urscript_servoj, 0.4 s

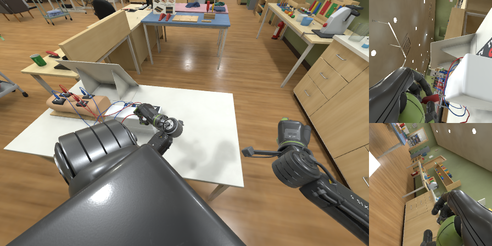R joints 66 27 -83 121 -1 -86 55, 508 -24 252, 61 -17 -78, 75 46 48, 18, tips 17 24 107, 17 70 107, 6 44 74, -10 41 65, -21 39 60. L joints -16 12 10 130 -71 -103 26, 201 497 181, -50 64 -58, -39 -76 -51, 1, tips 16 -34 106, 20 -56 108, 6 -45 63, -10 -43 56, -22 -42 51. Torso joints 469. Base. Head 45 52. Camera 73 54 650, 44 44 -79, 71 -71 0
servoj([1.1437, 0.4639, -1.4442, 2.1170, -0.0131, -1.5093, 0.9589]) # right
rq_move(206) # right
set_thumb([0.017, 0.024, 0.107]) # right
set_index([0.017, 0.070, 0.107]) # right
set_middle([0.006, 0.044, 0.074]) # right
set_ring([-0.010, 0.041, 0.065]) # right
set_little([-0.021, 0.039, 0.060]) # right
servoj([-0.2842, 0.2114, 0.1675, 2.2734, -1.2315, -1.7981, 0.4615]) # left
rq_move(253) # left
set_thumb([0.016, -0.034, 0.106]) # left
set_index([0.020, -0.056, 0.108]) # left
set_middle([0.006, -0.045, 0.063]) # left
set_ring([-0.010, -0.043, 0.056]) # left
set_little([-0.022, -0.042, 0.051]) # left
set_torso([0.469])
set_base([0.000, 0.000, 0.0000])
set_head([0.7868, 0.9066])

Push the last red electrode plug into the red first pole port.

servoj([1.1423, 0.4646, -1.4453, 2.1194, -0.0152, -1.5105, 0.9599]) # right
set_thumb([0.017, 0.023, 0.107]) # right
set_ring([-0.010, 0.041, 0.066]) # right
set_little([-0.022, 0.039, 0.060]) # right
servoj([0.2241, 0.2255, 0.3194, 1.6991, -1.3630, -1.8109, 0.2637]) # left
rq_move(255) # left
set_thumb([0.020, -0.048, 0.098]) # left
set_index([0.021, -0.043, 0.100]) # left
set_middle([0.006, -0.045, 0.064]) # left
set_little([-0.021, -0.041, 0.051]) # left
set_head([0.7847, 0.9067])
